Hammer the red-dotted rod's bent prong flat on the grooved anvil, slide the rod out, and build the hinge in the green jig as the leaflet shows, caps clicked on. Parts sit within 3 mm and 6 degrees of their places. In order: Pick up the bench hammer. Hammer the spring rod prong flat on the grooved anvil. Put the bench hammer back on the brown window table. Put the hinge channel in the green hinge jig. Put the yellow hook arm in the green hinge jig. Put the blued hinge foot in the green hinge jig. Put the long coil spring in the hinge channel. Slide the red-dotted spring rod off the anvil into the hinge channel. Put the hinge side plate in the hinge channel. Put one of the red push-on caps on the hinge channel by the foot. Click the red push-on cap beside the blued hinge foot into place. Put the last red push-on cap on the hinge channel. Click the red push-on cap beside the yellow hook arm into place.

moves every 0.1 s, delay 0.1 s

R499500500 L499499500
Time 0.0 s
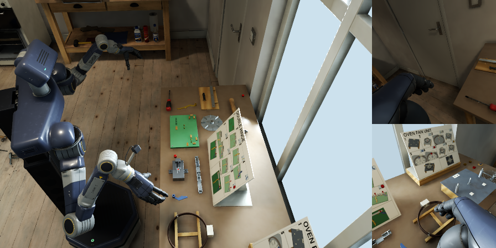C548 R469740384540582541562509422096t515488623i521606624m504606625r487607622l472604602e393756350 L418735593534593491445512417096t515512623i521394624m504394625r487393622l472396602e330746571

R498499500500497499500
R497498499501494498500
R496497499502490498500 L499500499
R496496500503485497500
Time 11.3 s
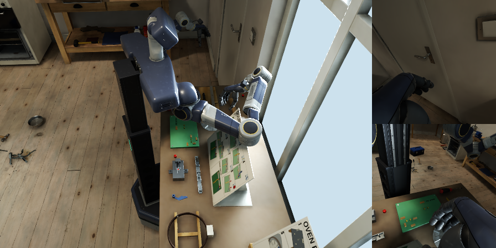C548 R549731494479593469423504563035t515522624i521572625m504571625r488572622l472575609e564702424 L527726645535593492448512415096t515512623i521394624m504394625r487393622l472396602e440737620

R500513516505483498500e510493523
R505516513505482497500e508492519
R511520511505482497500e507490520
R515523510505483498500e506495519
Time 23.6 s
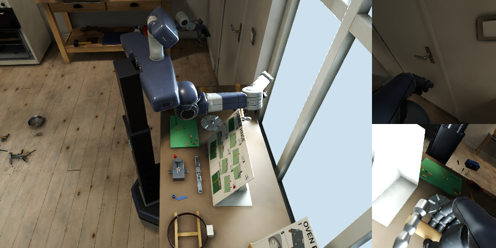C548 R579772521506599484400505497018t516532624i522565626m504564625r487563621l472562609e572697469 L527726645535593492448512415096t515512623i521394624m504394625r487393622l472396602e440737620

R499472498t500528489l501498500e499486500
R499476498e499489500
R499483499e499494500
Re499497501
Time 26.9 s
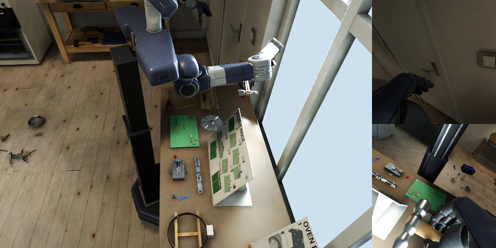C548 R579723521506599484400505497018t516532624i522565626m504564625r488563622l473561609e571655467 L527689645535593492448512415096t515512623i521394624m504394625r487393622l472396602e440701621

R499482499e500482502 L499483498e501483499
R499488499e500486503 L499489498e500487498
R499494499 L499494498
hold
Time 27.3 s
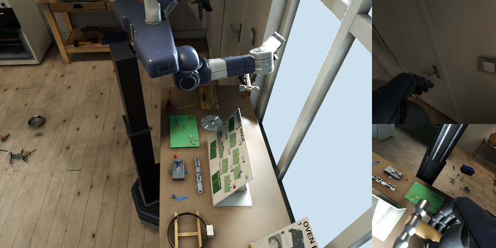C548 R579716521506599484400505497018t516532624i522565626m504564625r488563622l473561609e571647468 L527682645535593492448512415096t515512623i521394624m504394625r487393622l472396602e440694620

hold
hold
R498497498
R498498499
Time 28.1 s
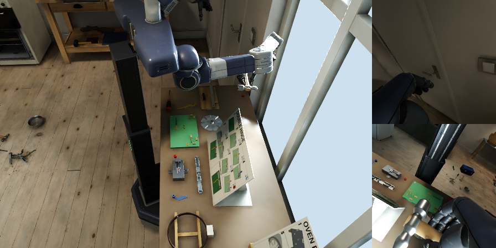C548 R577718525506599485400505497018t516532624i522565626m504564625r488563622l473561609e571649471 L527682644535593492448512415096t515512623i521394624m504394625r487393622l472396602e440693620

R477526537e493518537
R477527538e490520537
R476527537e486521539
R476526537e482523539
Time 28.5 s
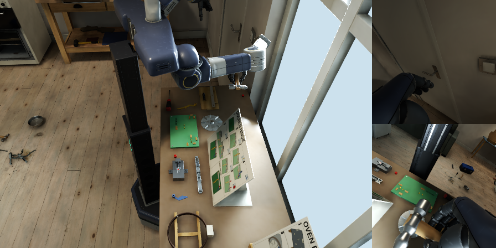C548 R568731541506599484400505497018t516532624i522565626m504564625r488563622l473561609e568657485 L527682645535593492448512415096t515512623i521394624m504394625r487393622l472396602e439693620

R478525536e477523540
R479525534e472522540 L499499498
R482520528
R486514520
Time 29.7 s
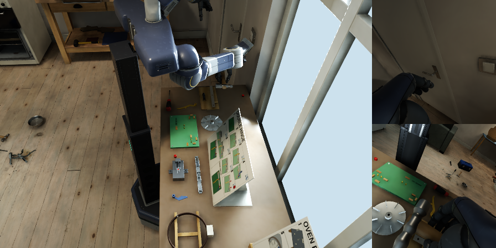C548 R554748564506599484400505497018t516532624i522565626m504564625r488563622l473561609e551672510 L527682645535593492448512415096t515512623i521394624m504394625r487393622l472396602e440693620

hold
R499497497
hold
Rt499526490m500494498r500495498l499499500
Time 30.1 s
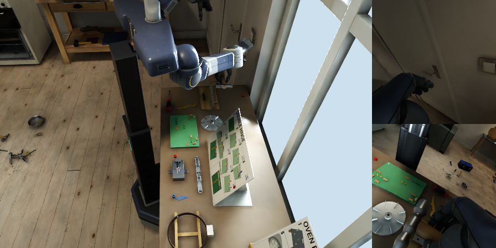C548 R554747564506599484400505497018t516532624i522565626m504564625r488563622l473561609e551671510 L527682645535593492448512415096t515512623i521394624m504394625r487393622l472396602e440693620

B499501498
B494503491
Rl500498499 B486506480
B479510468
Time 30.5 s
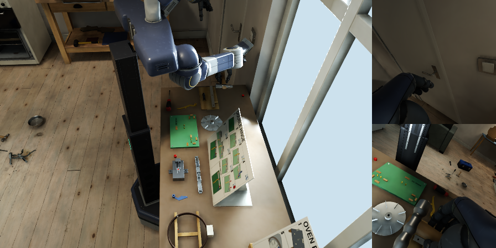C548 R554748562505599484400505499018t515531624i522565626m504564625r488563622l473561609e548671507 L528683644534594491446512416096t515512623i521394624m504394625r487393622l472396602e440693620

B472515457
B466518448
B461521440
B458523434
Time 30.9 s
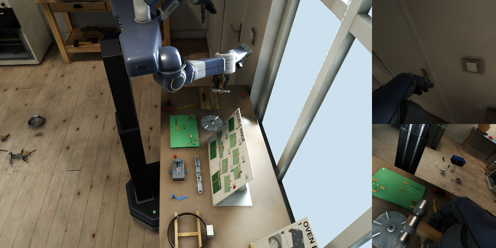C548 R548747551503599484401505510018t515531624i522565626m504564625r488563621l473561608e538671498 L532682635533593487437512423096t515512623i521394624m504394625r487393622l472396602e441693622

B455525429
B452527425
B451528423
B451527423
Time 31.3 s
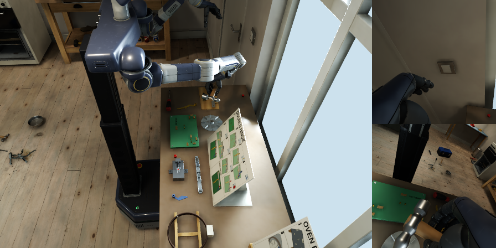C548 R532747531499599483406505534018t515531624i522565626m504564625r488563621l473561608e506671481 L537682617529594479420512441096t515512623i521394624m504394625r487393622l472396602e448693627

B452526425
B454525429
B458523434
B462521440
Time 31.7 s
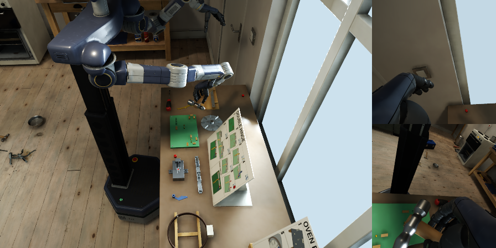C548 R516747518496599484415505552018t515531624i522565626m504564625r488563621l473561608e484671475 L538682601524593474410512458096t515512623i521394624m504394625r487393622l472396602e452693629

B467518448
B473514458
B480510469
B487507479
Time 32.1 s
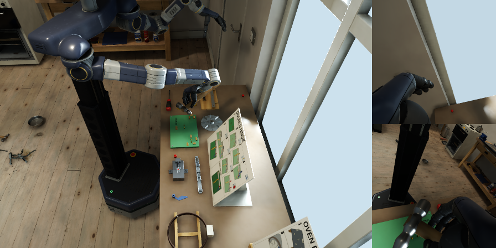C548 R501747511494599485425505565018t515531624i522565626m504564625r488563621l473561608e463672474 L537682589520593470404512473096t515512623i521394624m504394625r487393622l472396602e456693630

B494503490
R499498499
hold
hold
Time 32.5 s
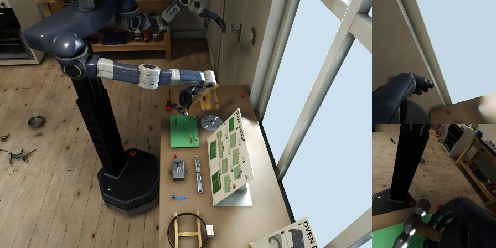C548 R498747509493599485427505568018t515531624i522565626m504564625r488563621l473561608e458672473 L536682586519593470403512477096t515512623i521394624m504394625r487393622l472396602e457693630

hold
hold
hold
L498501499
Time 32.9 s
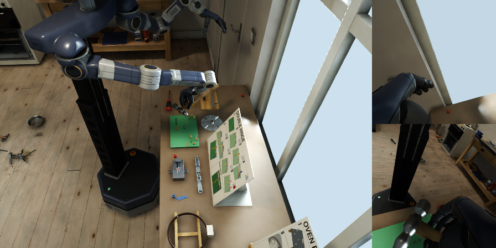C548 R498747509493599485427505568018t515531624i522565626m504564625r488563621l473561608e458671473 L536682586519593470403512477096t515512623i521394624m504394625r487393622l472396602e457693630

Re500502500 L499504498e502504499
Re501503498 L499506498e502507500
R498497499e501504498 L499507499e502508500
Re501504497 L498509500e501510499
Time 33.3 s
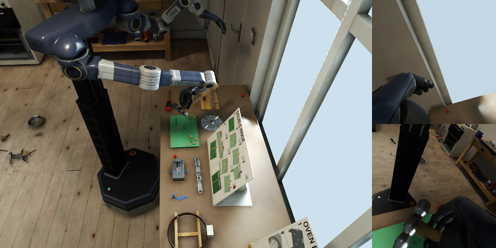C548 R498747509493599485427505568018t515531624i522565626m504564625r488563621l473561608e458672472 L536684585519593470403512477096t515512623i521394624m504394625r487393622l472396602e457695630

Re501505497 L497512500e501513499
Re501506497 L497513500e501515500
Re501507497 L498515499e501516500
Re501508497 L498517499e501517499
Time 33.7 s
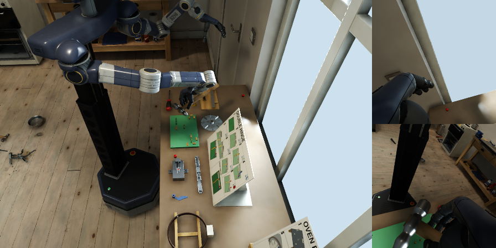C548 R498747509493599485427505568018t515531624i522565626m504564625r488563621l473561608e459674469 L536690586519593470403512477096t515512623i521394624m504394625r487393622l472396602e457701630

R498497499e500509497 L498518499e501519499
Re500509497 L498519499e501520499
Re500509498 L498520499e501520499
Re500510499 L498520500e500521499
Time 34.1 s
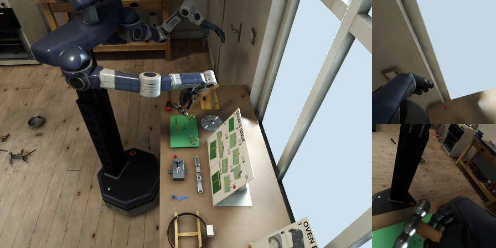C548 R498747509493599485427505568018t515531624i522565626m504564625r488563621l473561608e459677467 L536698585519593470403512477096t515512623i521394624m504394625r487393622l472396602e457709630

Re500510500 L498520500e500521499
Re500510500 L498520500e500521499
Re500510500 L498520499e500521499
Re500510501 L498520499e500520499
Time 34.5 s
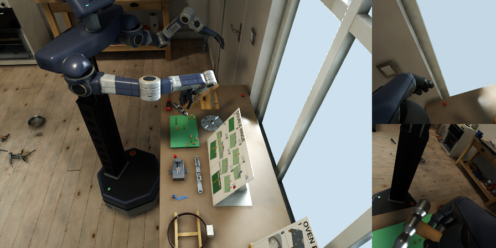C548 R498747509493599485427505568018t515531624i522565626m504564625r488563621l473561608e459681465 L536708586519593470403512477096t515512623i521394624m504394625r487393622l472396602e456719629

Re500510502 L498518499e501519500
Re500510502 L498516500e502518500
Re500511502 L498515500e503517500
R498498500e500511503 L498515499e503516501
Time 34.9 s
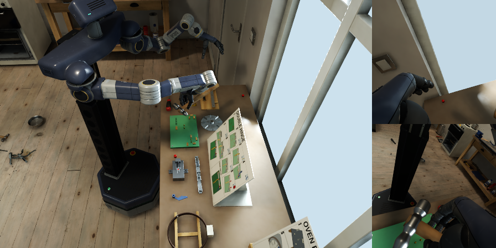C548 R498747509493599485427505568018t515531624i522565626m504564625r488563621l473561608e458685464 L536717586519593470403512477096t515512623i521394624m504394625r487393622l472396602e456727630

Re500510503 L498513499e503514500
Re500508503 L498511499e502512500
R497499499e500506503 L498509499e501510499
Re500506503 L498507499e501508499
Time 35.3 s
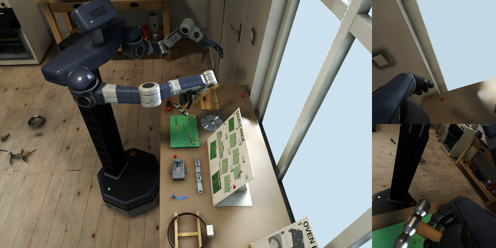C548 R498747509493599485427505568018t515531624i522565626m504564625r488563621l473561608e458689464 L536723585519593470403512477096t515512623i521394624m504394625r487393622l472396602e457734630

L498504500
hold
hold
R498499500 L498500499
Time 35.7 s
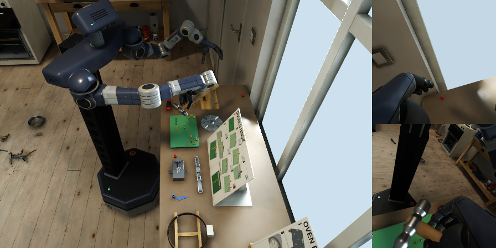C548 R498747509493599485427505568018t515531624i522565626m504564625r488563621l473561608e458690464 L536725586519593470403512477096t515512623i521394624m504394625r487393622l472396602e457736630

hold
hold
hold
R495499500500503503500
R491500500499505507500
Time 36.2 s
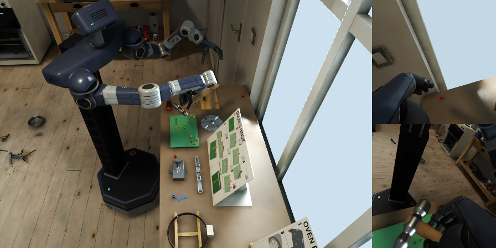C548 R498747509493599485427505568018t515531624i522565626m504564625r488563621l473561608e458690464 L536725585519593470403512477096t515512623i521394624m504394625r487393622l472396602e457736630

R488500501499507510500
R486501502498510512500
R484502501498511514500
R483502501498511514500
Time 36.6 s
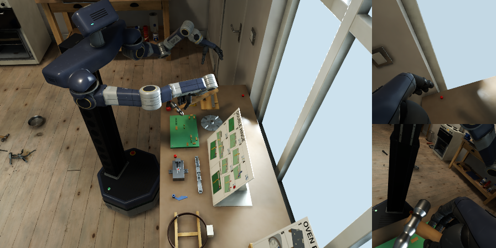C548 R493748510477596484435497576018t515531624i522565626m504564625r488563621l473561608e458694465 L536725585519593470403512477096t515512623i521394624m504394625r487393622l472396602e457736630

R483502500498511514500
R484502501498511514500
R484502501498511514500
R483502501499511514500
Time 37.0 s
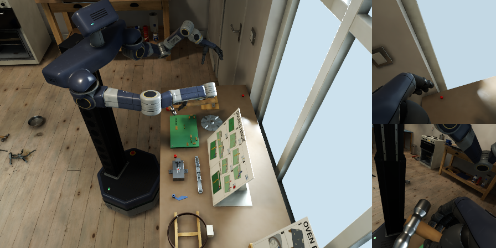C548 R486749510455588487451488586018t515531624i522565626m504564625r488563621l473561608e458700462 L536725585519593470403512477096t515512623i521394624m504394625r487393622l472396602e457736630

R483502501499512514500
R484503500498511515500
R484503500498511515500e494524487
R483503501498511514500
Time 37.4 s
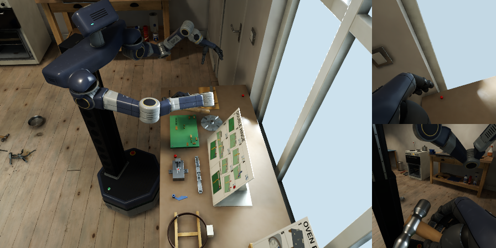C548 R478751511432573494472481594018t515531624i522564625m504564625r487562621l473561608e456709454 L536725585519593470403512477096t515512623i521394624m504394625r487393622l472396602e457736630

R483503500498511514500
R484503499498511514500e487523482
R487503496499511514500
R492502492499512514500
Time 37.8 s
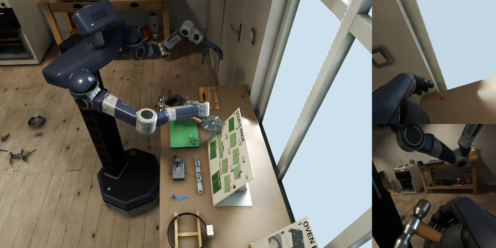C548 R471752511419559503490481598018t515531624i522564625m504564625r487562621l473561608e452716447 L536725586519593470403512477096t515512623i521394624m504394625r487393622l472396602e457736630

R497502486498511514500e487517487
R500502483498511514500e488518489
R501502481498511514500
R501502481498511514500t503528489i498484494r501495498l500498500
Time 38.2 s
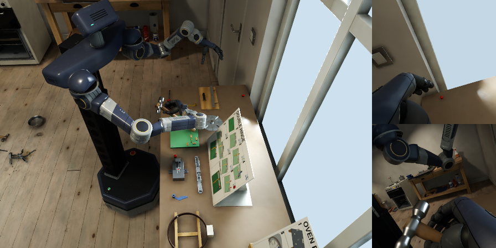C548 R470753507410541517511484598018t513530624i522563625m504564625r487562621l473562609e446724441 L536725585519593470403512477096t515512623i521394624m504394625r487393622l472396602e457736630

R501503481498511514500e486516490
R501503481498511515500e484517491
R502503480497512515500t506527490r501497499
R503504480496512514500t508528490i500487496m500496499
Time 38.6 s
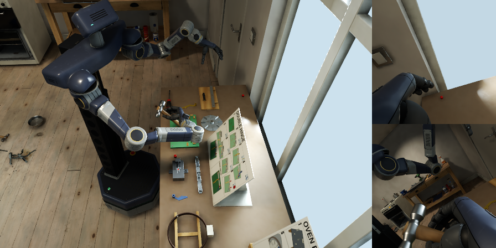C548 R470753499407521531530491595018t510530624i520562625m504563625r488562621l472566609e440731435 L536725586519593470403512477096t515512623i521394624m504394625r487393622l472396602e457736630

R503504480496512514500t510529490i500489496r500498499e482513489
R503505480496513515500t512530489i500491497m500497499l497493499e480515489
R502505480496513516500t513531489l495493499
R502505479495513516500t515533488i500494498m500498499r500499500l492496500
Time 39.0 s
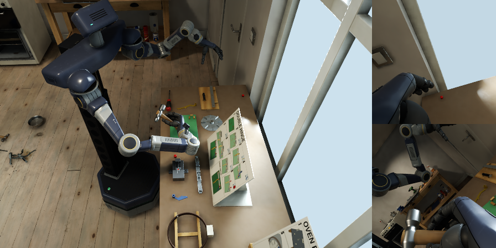C548 R471753492411503545545501589018t508527625i521558624m504562625r488562621l477571609e432737431 L536725586519593470403512477096t515512623i521394624m504394625r487393622l472396602e457736630

R503507478494514517500t520536488i500499500r499498500l490496500
R502506477493514519500t521537487i500497499m500501500r499495498l489496501e474510487
R500504479494513517500t502519492i500494498m500494498r500496499l499495500e472511488
R499503481496513515500t498512494i499488496r500498500l503496500e475507488
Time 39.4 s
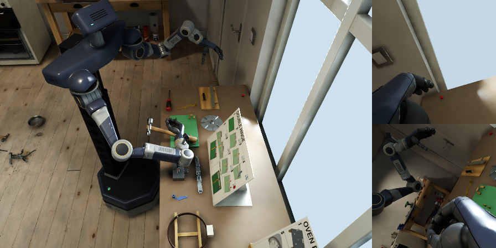C548 R473755483423484562559519579000t521550619i521558624m504562625r488561621l469570609e421742425 L536725585519594470403512477096t515512623i521394624m504394625r487393622l472396602e457736630

R498502483497512515500t494489506i500499501m500497501r500497501l503492500
R499501483497511515500t497490506i500498501m500499502l501494500
R499502483497511514500i501497501m500499502r500496501l500495500
R499502486498509511500t499500501i500496500m500496500r500495500l500495500e481506496
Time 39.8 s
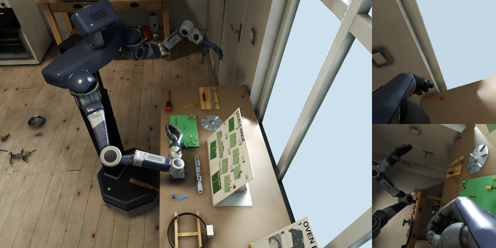C548 R474755476438473574565535567000t516543623i521557625m504557625r488559621l473563609e412743421 L536725585519593470403512477096t515512623i521394624m504394625r487393622l472396602e457736630

R499501492i500494500m500495500r500495500l500495500
R499500498500501501500m500497500r500495500l500495500
Rt501513496i499493498m500498499l500494500
Rt503524490i499488494m501495497l500496500
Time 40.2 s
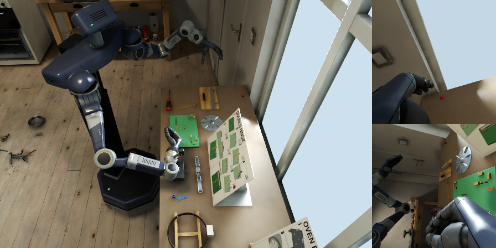C548 R474755473447469579567543561000t515542625i521553626m504552625r488553622l473557609e407745419 L536725585519593470403512477096t515512623i521394624m504394625r487393622l472396602e457736630

hold
Rt502511496i499493497m500498499
Rt501500499i500498499m499500500
hold
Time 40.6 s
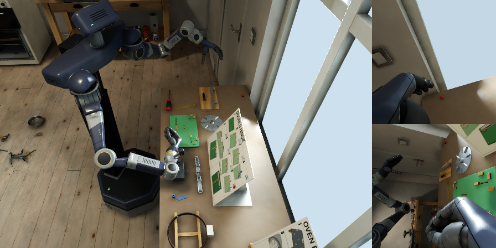C548 R474756473447469579567543561000t514547623i522554626m504552625r488551622l473553609e407745419 L536725585519593470403512477096t515512623i521394624m504394625r487393622l472396602e457736630

R499500500499500499500t501500499i500498499m500501500
R499500502497500497500t500495501i500504501m500506501r499506500l499506501
R499500504494500493500t500484501i501513501m500512501r500511500l498513501
R499501505491500490500t500478501i500517501m501516501r500521501l500517500
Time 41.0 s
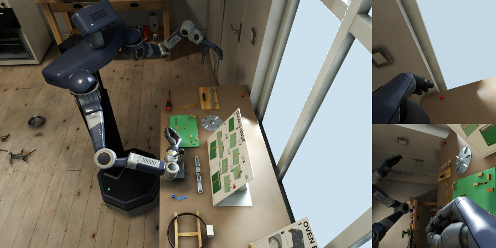C548 R474756473447471580567542561000t514544623i522554626m504554625r488552622l473554609e407745419 L536725585519593470403512477096t515512623i521394624m504394625r487393622l472396602e457736630

R500502506489501488500i500514499m501514500r500515500l500512500
R500502508488501486500i499508499r500510499l501508499
R499501509488500486500t501497500i499502499r500503499l500505499e497493494
R499501508488500486500e497492493
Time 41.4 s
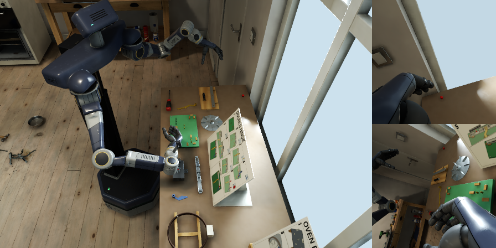C548 R475758477444497583576537553034t514522624i522572625m504571625r487572622l472572609e406742417 L536725585519593470403512477096t515512623i521394624m504394625r487393622l472396602e457736630

R499502508488500486500l500502500e495493494
R499502509488501486500e495495495
R499502509488501486500e494495495
R498502508488500486500
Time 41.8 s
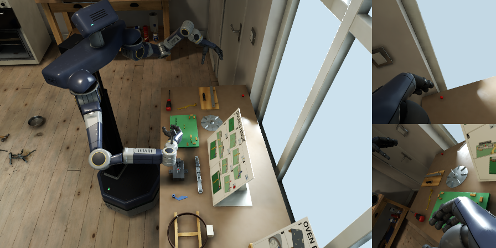C548 R475760480446521581583530547035t515522624i521572625m504572625r487572621l472574609e404740415 L536725585519593470403512477096t515512623i521394624m504394625r487393622l472396602e457736630

R498502509488500486500
R499502509488501486500
R499502509488501486500
R498502509488500486500
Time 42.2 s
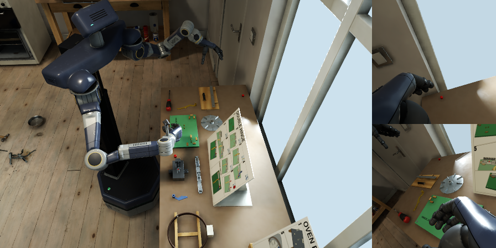C548 R475762484454546575588520542035t515522624i521572625m504572625r487572621l472574609e401738413 L536725585519593470403512477096t515512623i521394624m504394625r487393622l472396602e457736630

R498503509488500486500e495493495
R498503510488501486500
R497503510488501487500
R497503510488500487500
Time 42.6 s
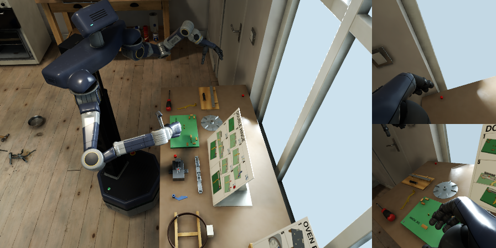C548 R475764488468571563592506539035t515522624i521571625m504572625r487572621l472574609e398735410 L536725585519593470403512477096t515512623i521394624m504394625r487393622l472396602e457736630

R498503509488500486500
R498503510488500486500
R497504510488501486500e501491496
R497504510488501486500
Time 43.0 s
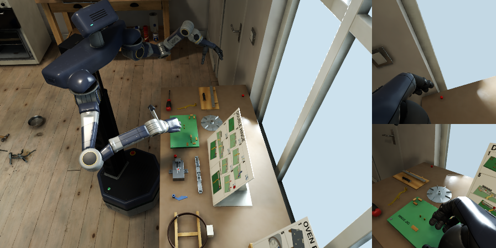C548 R475766491483584551592496539035t515522624i521571625m504572625r487572621l472574609e397733409 L536725585519593470403512477096t515512623i521394624m504394625r487393622l472396602e457736630

R497504510488500486500
R497504510488500486500
R498504509488500487500
R498503508490500489500
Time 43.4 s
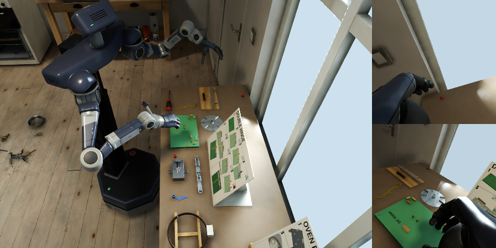C548 R475769495502594535590483540035t515522624i521571625m504572625r487572621l472574609e398733409 L536725585519593470403512477096t515512623i521394624m504394625r487393622l472396602e457736630

R498502506493500491500
hold
R499500500
hold
